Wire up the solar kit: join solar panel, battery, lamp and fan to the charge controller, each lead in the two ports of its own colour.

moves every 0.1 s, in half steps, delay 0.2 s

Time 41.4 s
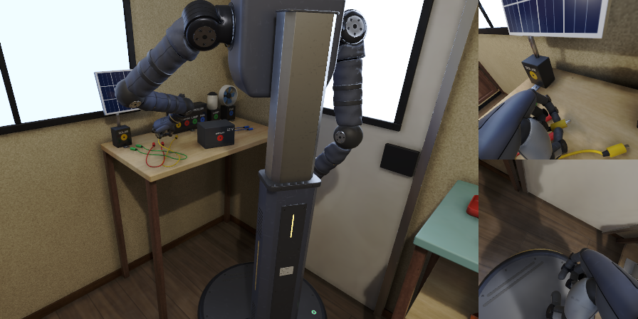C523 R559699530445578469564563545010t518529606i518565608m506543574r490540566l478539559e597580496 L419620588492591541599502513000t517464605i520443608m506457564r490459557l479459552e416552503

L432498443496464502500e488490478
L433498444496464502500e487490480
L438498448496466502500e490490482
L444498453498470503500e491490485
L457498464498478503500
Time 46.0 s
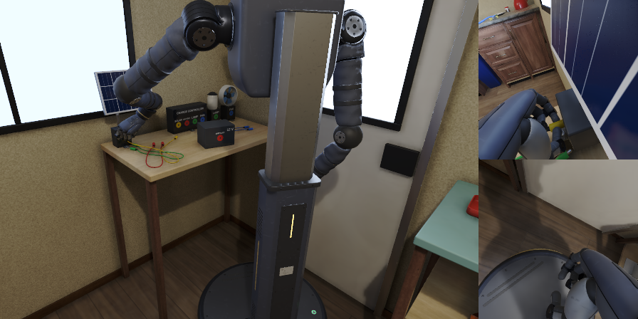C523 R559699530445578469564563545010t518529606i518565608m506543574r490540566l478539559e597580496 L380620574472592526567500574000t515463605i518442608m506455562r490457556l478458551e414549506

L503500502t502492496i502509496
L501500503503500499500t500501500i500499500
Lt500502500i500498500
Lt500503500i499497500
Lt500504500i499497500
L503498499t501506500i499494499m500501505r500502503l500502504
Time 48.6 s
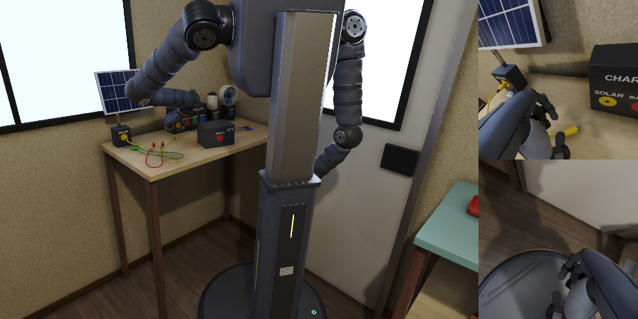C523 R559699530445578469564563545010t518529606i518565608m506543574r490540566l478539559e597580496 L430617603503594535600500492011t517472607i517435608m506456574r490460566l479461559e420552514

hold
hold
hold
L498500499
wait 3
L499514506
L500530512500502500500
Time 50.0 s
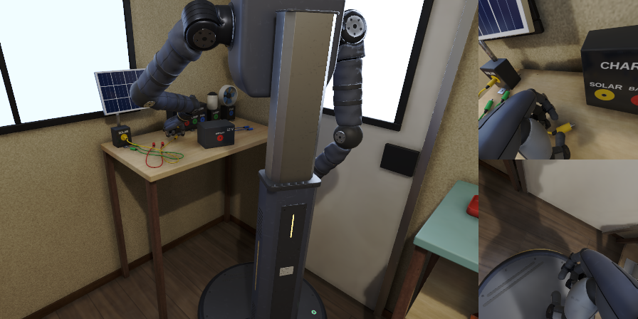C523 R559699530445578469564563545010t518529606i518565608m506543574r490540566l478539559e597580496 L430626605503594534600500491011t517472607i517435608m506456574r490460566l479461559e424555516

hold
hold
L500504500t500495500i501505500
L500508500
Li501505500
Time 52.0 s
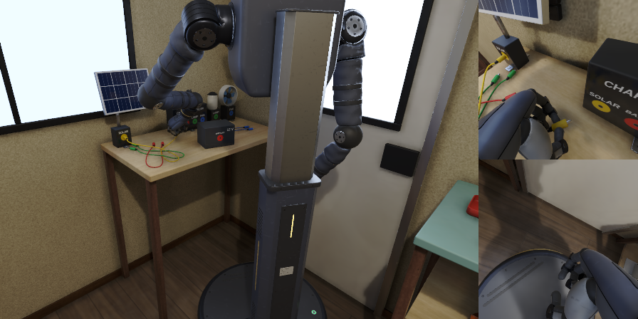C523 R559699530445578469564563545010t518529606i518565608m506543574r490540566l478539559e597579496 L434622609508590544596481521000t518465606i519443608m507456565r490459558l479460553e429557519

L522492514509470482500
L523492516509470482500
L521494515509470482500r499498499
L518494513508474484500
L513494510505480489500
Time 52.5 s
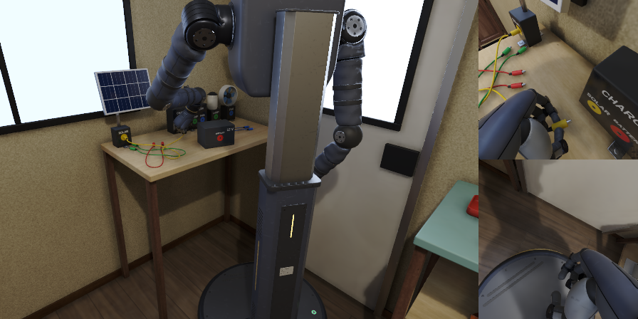C523 R559699530445578469564563545010t518529606i518565608m506543574r490540566l478539559e597579496 L441620614509584553582464544001t518465606i519443608m507455563r490458556l478458551e434559523

L510494506503486492500
L505496503503492495500
hold
hold
hold
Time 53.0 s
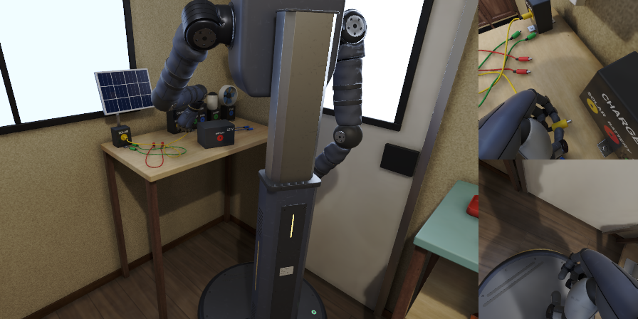C523 R559699530445578469564563545010t518529606i518565608m506543574r490540566l478539559e597579496 L443619616508581558572455553001t518465606i519443608m507455563r490457556l478458551e438560526

L492500509498494496500
L485502517495488490500
L478502524493484484500
L475502525493482484500
L477500526496486488500
L479500522497494493500
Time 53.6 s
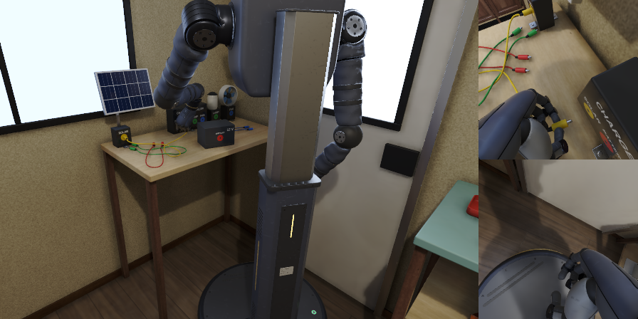C523 R559699530445578469564563545010t518529606i518565608m506543574r490540566l478539559e597579496 L441619618509582556566453558001t518465606i519443608m507455563r490457556l478458551e440558529

L485498517
L489500510
L491498506
L491500506
L493498507
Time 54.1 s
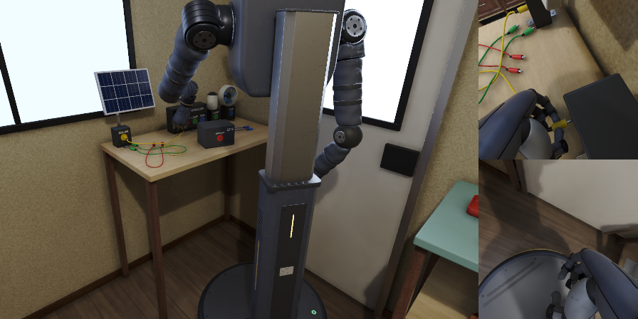C523 R559699530445578469564563545010t518529606i518565608m506543574r490540566l478539559e597579496 L436619624511583555558450564001t518465606i519443608m507455563r490457556l478458551e442555536

L495498508t502487493i502514491
L496498507t503484491i503516489
Lt503481489i503519487
Lt504479487i504521485
Lt504477484i505523482
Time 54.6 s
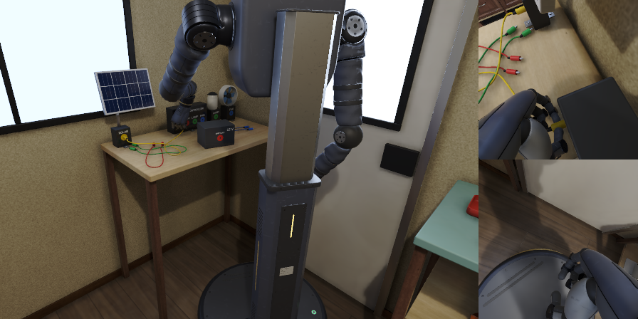C523 R559699529445578469564563545010t518529606i518565608m506543574r490540566l478539559e597579496 L435619625511583554558450565000t517465606i520443608m507455563r490457556l478458551e443554537

L497498505500498500500t505474482i506524480
L493498507497492498500
L491496511494486494500
L487496513494484494500
L483496516494482494500
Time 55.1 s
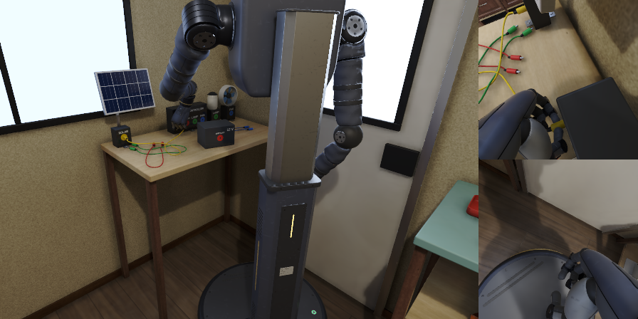C523 R559699529445578469564563545010t518529606i518565608m506543574r490540566l478539559e597579496 L435619625510584554556451566000t517464606i519444607m507455563r490457556l478458551e444553538

L482496517493480493500
L482494517493482493500
hold
L484496514500496500500
hold
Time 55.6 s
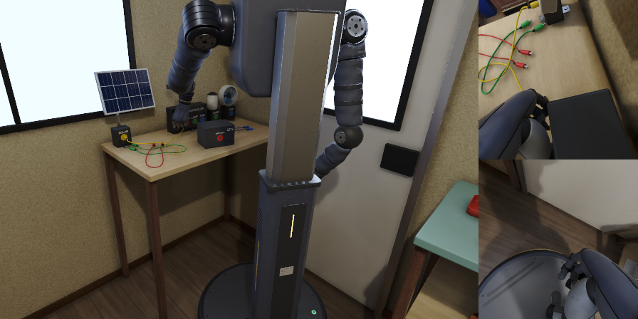C523 R560699529445578469564563545010t518529606i518565608m506543574r490540566l478539559e597579496 L434619626507587549541452578000t514463605i518443608m507455563r490457556l478458551e449547546

hold
L490496508505510503500
L496496502509520508500
L499498497509522508500e467526463
L503498495507520507500
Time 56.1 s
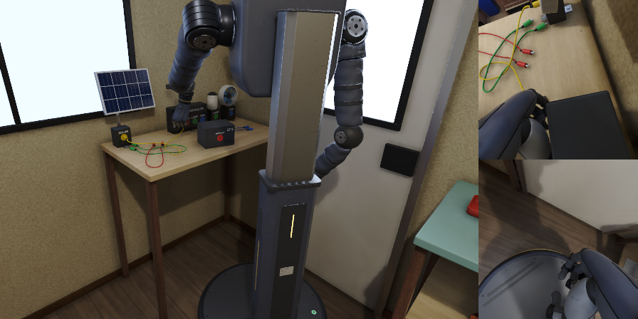C523 R560699529445578469564563545010t518529606i518565608m506543574r490540566l478539559e597579496 L434619627507587549540452578000t514463605i518442608m507455563r490457556l478458551e449548546

L505498496504512505500t506476481
hold
hold
L500498500t503480487i505520486
L499498502t501493496i502508496
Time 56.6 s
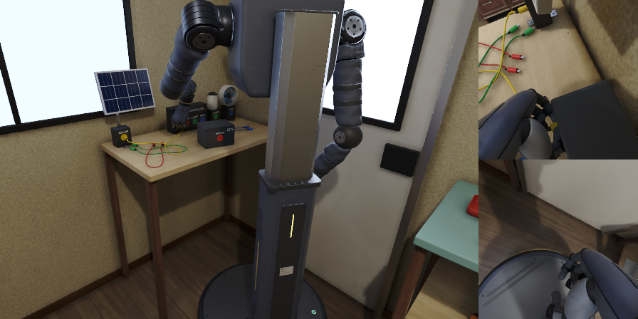C523 R559699530445578469564563545010t518529606i518565608m506543574r490540566l478539559e597580496 L434619626509584553554451568000t517463606i518443607m507455563r490457556l478458551e443552539

Lt500501500i500499500
Lt500502500i499498500
Lt500503500i499498499
L501498498t500504500i499497499
L501486487499500502500t500506500i499495499m500501505r500502504l500501502
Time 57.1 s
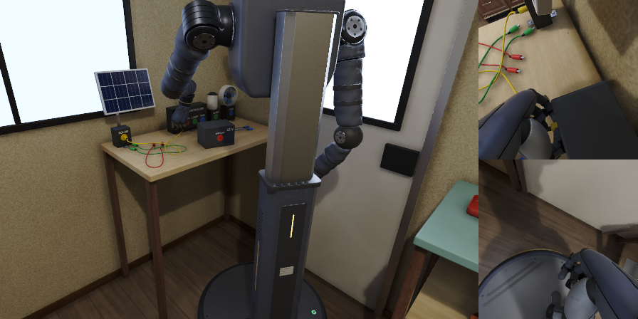C523 R559699530445578469564563545010t518529606i518565608m506543574r490540566l478539559e597580496 L434619626510584553554451568001t517465606i519441608m507455563r490457556l478458551e444552540

L500472474498504503500t501504501i500495500m500501506r500501503l501502505
L495470459496512510500i500497500m500500506r500502507l500501504
L490478449493518515500m500500506r500500504
L485488441491524518500i500501500m500500505r500500504l500500502
L482496437490526520500r500500502
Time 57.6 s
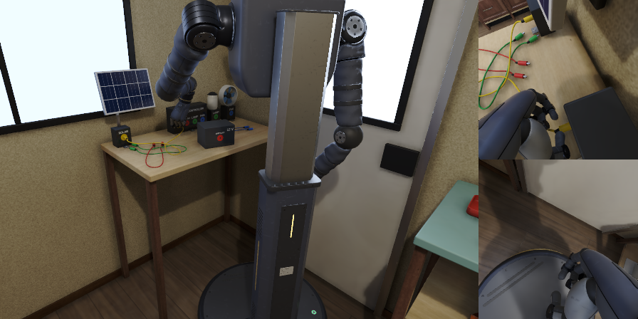C523 R559699530445578469564563545010t518529606i518565608m506543574r490540566l478539559e597580496 L434614621509585552558453566011t517471606i518434607m507456569r490459560l478460555e439554534

L480506433491526522500r500500502l501500502
L478508432491526522500m500500501r500500502e457500445
L477510434490528520500l501500501e456494446
L477510434490526520500r500501501e460492447
L477512434491526522500l500501501
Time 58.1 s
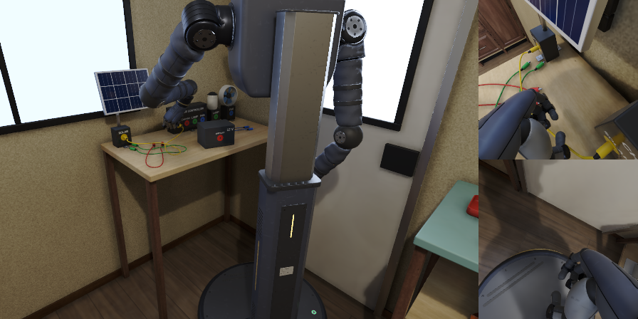C523 R559699530445578469564563545010t518529606i518565608m506543574r490540566l478539559e597580496 L429614604503590544580471553010t518471607i518435607m507456574r490459565l478460558e428556520

L479512435491526522500
L480510441491524518500
L482508446492522516500
L484506457493518515500
L490504470495512511500
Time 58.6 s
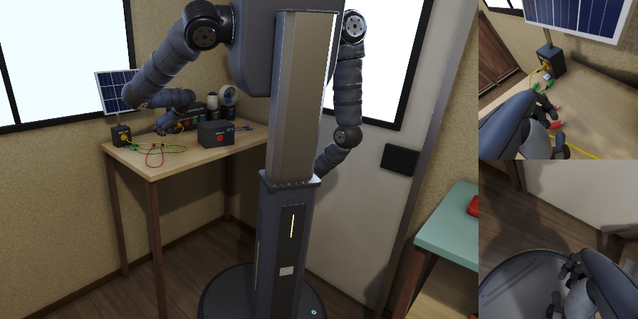C523 R559699530445578469564563545010t518529606i518565608m506543574r490540566l478539559e597580496 L422617587495593536594492534010t518471607i518435607m507456574r490460566l478461559e418554506

L495500485
L499500494499502502500
hold
hold
L499514506
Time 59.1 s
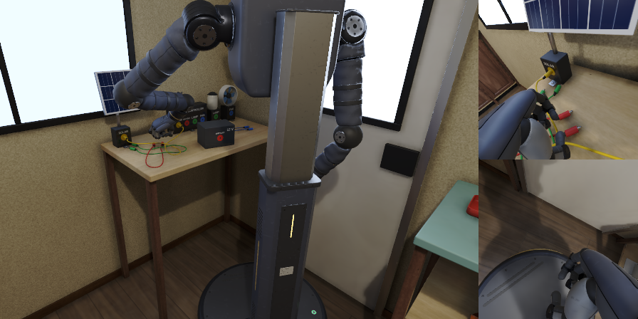C523 R559699530445578469564563545010t518529606i518565608m506543574r490540566l478539559e597580496 L420618580491594533597500525010t518471607i518435607m507456574r490460566l478461559e415552501

L499530513
L498542515499502497500e514510516
L498546515e514510516
L498538511
L501528503
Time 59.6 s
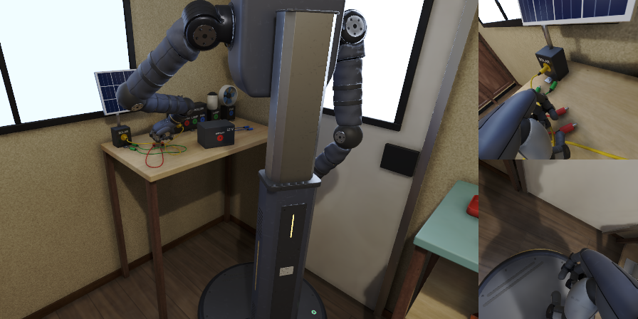C523 R559699530445578469564563545010t518529606i518565608m506543574r490540566l478539559e597579496 L420622581492594533597500524010t518471607i518435607m507456574r490460566l478461559e417554502

L501516498
hold
L498506499
Lt499501501
hold
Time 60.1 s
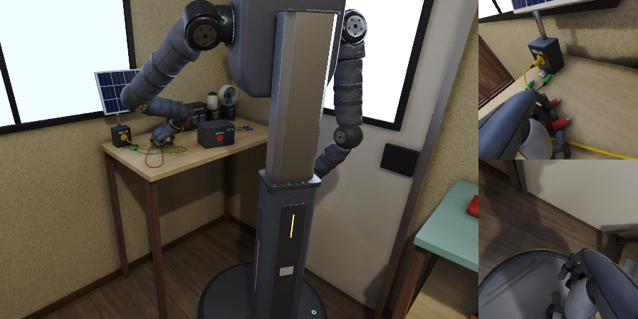C523 R559699529445578469564563545010t518529606i518565608m506543574r490540566l478539559e597580496 L420629583492594533597499524009t518471606i518436607m507456574r490460566l478461559e419556504

Lt499497501i500504501
L498506499t499496501
L498508499i500505500
Lt500501500i501506499
L496510500
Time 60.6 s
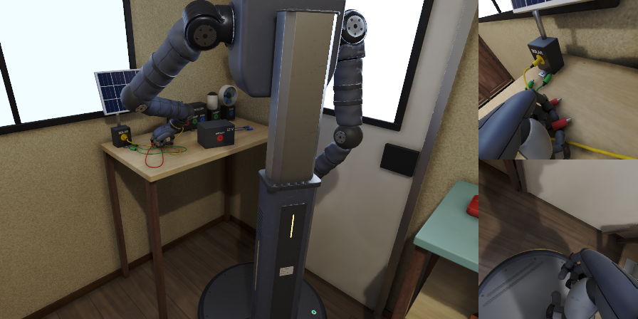C523 R559699530445578469564563545010t518529606i518565608m506543574r490540566l478539559e597580496 L420629583493594533597499524008t518470606i518437608m507456574r490460566l478461559e419556504

Li501505500
Li500505500
L497508498i499500500
Lt501489497i502510494m500500498r500500499l501500499
Lt502478491i505519486m500500497r500500497l501500497
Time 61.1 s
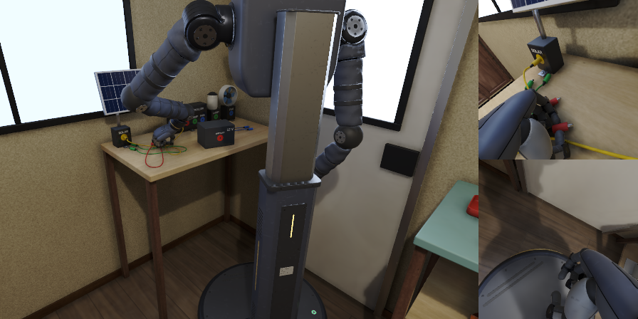C523 R559699529445578469564563545010t518529606i518565608m506543574r490540566l478539559e597580496 L420629583493594534597499524004t518470605i519445608m507456574r490460566l478461559e420556504

Lt503472484i506524480m500500497
Lt503472482i506524480m500500497r500500497l501499497
Li506525480m500500497r500500497
Lt502473481i506526479m500500497l501499498
Lt502473481m500500497r500500497l500500498
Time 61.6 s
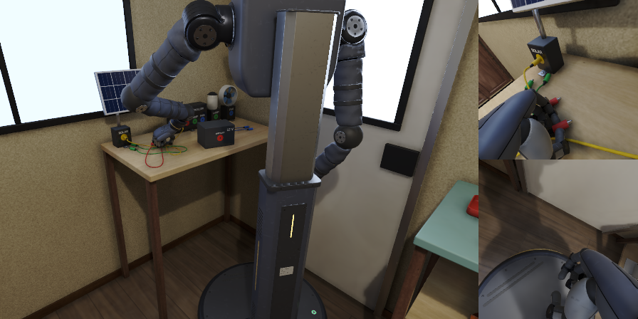C523 R559699530445578469564563545010t518529606i518565608m506543574r490540566l478539559e597580496 L420629583493594533597499524001t519467606i519446607m507456571r490460563l479461556e420556504

R499496502t499496500i499504500 L498504499
R503480507502494501500t498488501i498513500 L499488497501496498500i507527477m500500497r500499497l500500498
R509458512503486502500t497483508i497520511 L507468493505492496500
R513436520502476504500t498482515i498521518 L531464484512486491500t503473479i507528476m500500497r500499498l500499498
R516420527504472505500t501485515 L557472472519480488500
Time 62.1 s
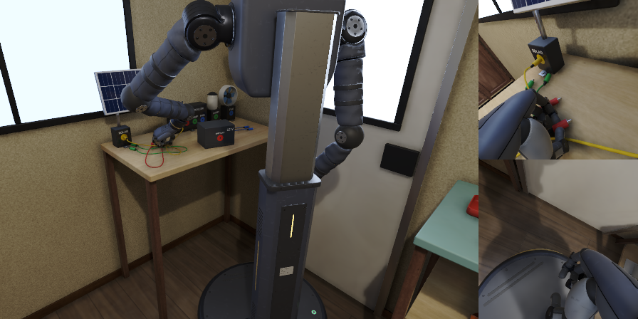C523 R560697530446578469563563546018t517524607i517570608m506543574r490540566l478539559e599579495 L420628583493594533597499525000t519465606i519445609m507456566r490460559l479460553e419556504

R511410535506468506500 L578478466522478483500
R501406540505466508500t501497503e573478515 L589482463524478480500m500499499r500499499l500499500e534542453
R489406545503466507500t500498501e564482530 L594490462523478479500e560560438
R480406547503466507500 L599496458521482478500e577566430
R469410549505466508500t499499500 L600500454519488477500r499499499e582558421
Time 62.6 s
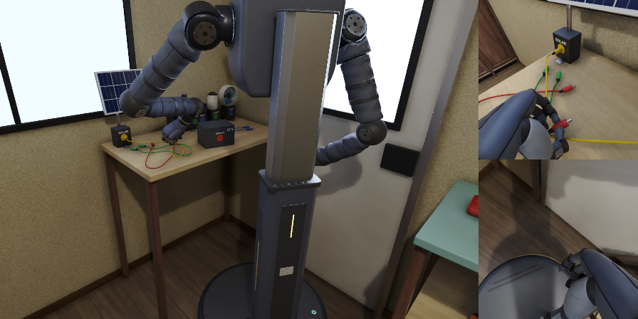C523 R562676538452577459547562563049t516503624i515591626m506543574r490540566l478539559e616574493 L435621577497588548590482539000t519465606i519445609m507456563r490459557l478459551e422560496

R463414552506464506500 L598502448518492476500e587550413
R457418551506464506500t499500500 L599502451516498475500e593540412
R451420552505466508500 L601502459513504475500e600530419
R445422551505466508500 L608502478510510476500e606524436
R447424552506466506500 L617500493509516475500e606520458
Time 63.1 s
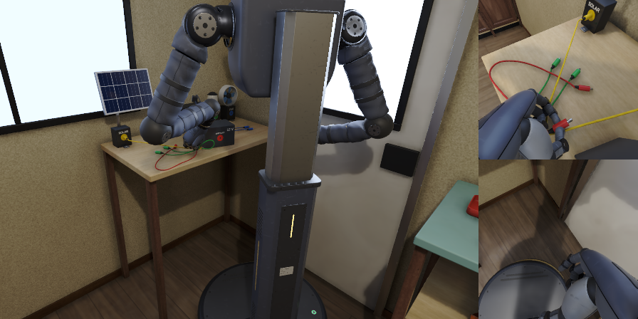C523 R555652550463578449521561577050t515502624i515591626m506543574r490540566l478539559e625572505 L461620565510578562579456543000t520465606i519444609m507455563r490458556l478458551e444575475

R448426550505466508500 L615496515506520475500e578516492
R447426552503466507500 L591490536507520478500e540512523
R440428555504466505500 L566494534504520482500e515508528
R437428555506466506500 L544496520501516487500e506504518
R441426553506466506500 L525496506
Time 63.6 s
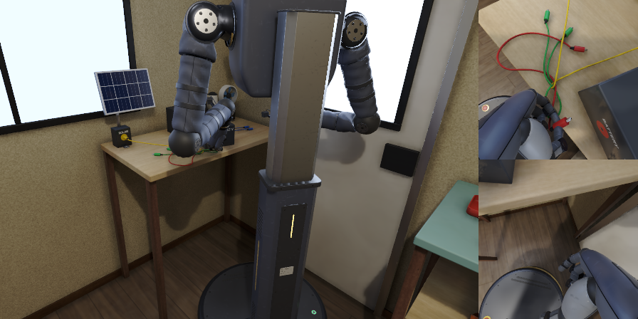C523 R541632563475578443493557581050t515502625i515591626m506543574r490540566l478539559e620574523 L489619566534568565573437528000t518463605i518443609m507455563r489458556l478458551e465579468

R447426552506466506500 L512496500501504498500
R446426553505466508500
R443426557503466507500
R442428556504466505500
R442428556506468506500
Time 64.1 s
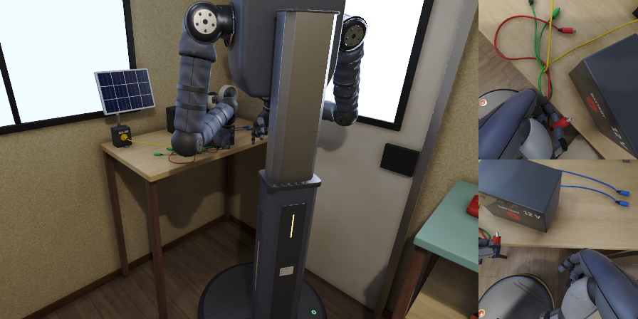C523 R526613578490580441464552577050t515502625i515591626m506543574r490540566l478539559e607573544 L496618569543566562571433522000t518463605i518443609m507455563r489458556l478458551e466580470

R442430556506468506500
R439434556506466506500
R431442554506466506500e432446571
R422450553506466506500e432436571
R414466550506468506500e420438556
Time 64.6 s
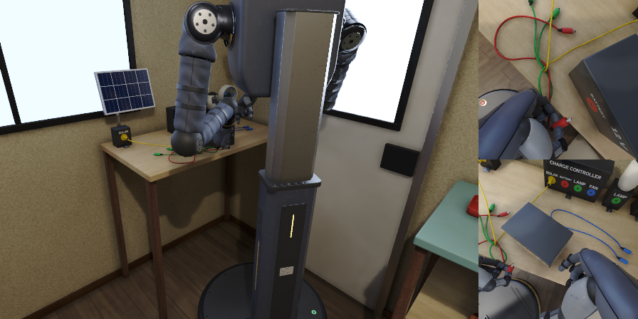C523 R511594593504583444439547564050t515502625i515591626m506543574r490540566l478539559e590564564 L495618569543565562571433522000t518463605i518443609m507455563r489458556l478458551e466580470

R408486542506468506500
R412508528506470506500
R421526517506472506500e421458510
R445538508504478505500e449466506
R471538505504486505500e472480504
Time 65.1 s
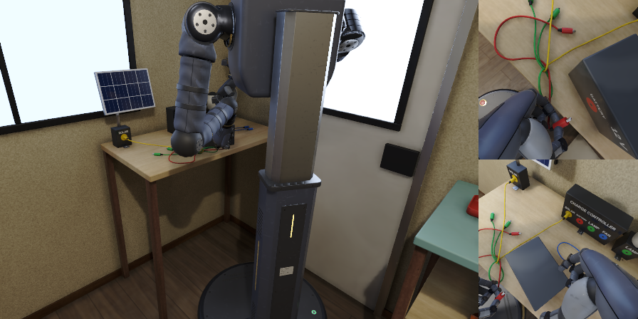C523 R491587604515585450422541546050t515502625i515591626m506543574r490540566l478539559e567549577 L495618569543566562571433522000t518463605i518443609m507455563r489458556l478458551e466580470

R490526501502494504500e493494500
hold
hold
hold
L498502503492502497500
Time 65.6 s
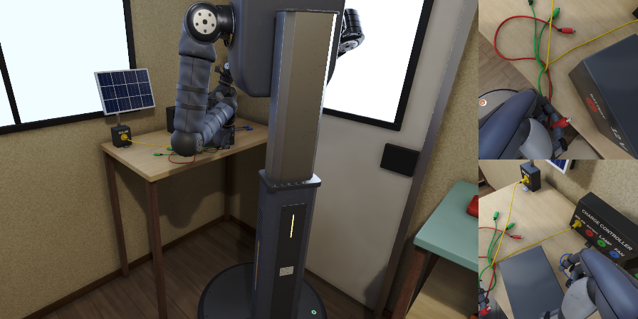C523 R481594606520587455414538535050t515502625i515591626m506543574r490540566l478539559e560543578 L495618569543565562571433522000t518463605i518443609m507455563r489458556l478458551e466580470

L495502508484504495500
L492500514478504493500
L492500516472506492500
L491500518467508489500e482502574
L491500518466510491500e465496582
